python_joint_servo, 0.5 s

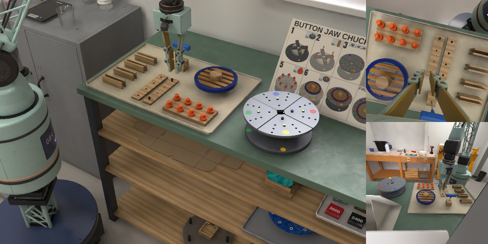R joints -20 27 120 -1 33 -44, 619 213 96, 0 -1 -100, -90 43 0, 20. Torso joints 57. Base. Camera 778 -1314 1025, -7 78 -62, 100 6 -4
arm.servo_j([-0.349, 0.469, 2.097, -0.009, 0.578, -0.766])
arm.gripper.move(0.020)
torso.move(0.057)
base.move(0.000, 0.000, 0.000)

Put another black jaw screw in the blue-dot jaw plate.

arm.servo_j([-0.371, 0.473, 2.121, 0.004, 0.551, -0.911])
